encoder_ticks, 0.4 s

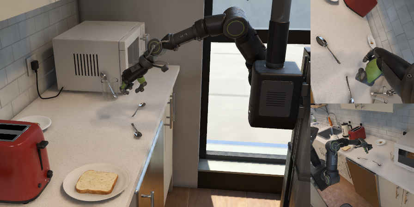R joints 156 -18 -3 91 -142 30 130, 582 -62 124, 8 -21 -97, 87 49 -3, 15, tips 19 30 97, 21 71 97, 6 50 71, -12 46 64, -26 44 58. Torso joints 749. Camera 236 1319 683, 16 -91 -39, -98 -17 -1
3818,1845,2015,3087,430,2393,3521,15,19,30,97,21,71,97,6,50,71,-12,46,64,-26,44,58,749

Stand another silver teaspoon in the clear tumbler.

3750,1894,2070,3071,484,2361,3570,15,19,30,97,21,71,97,7,50,71,-12,46,64,-27,44,58,749
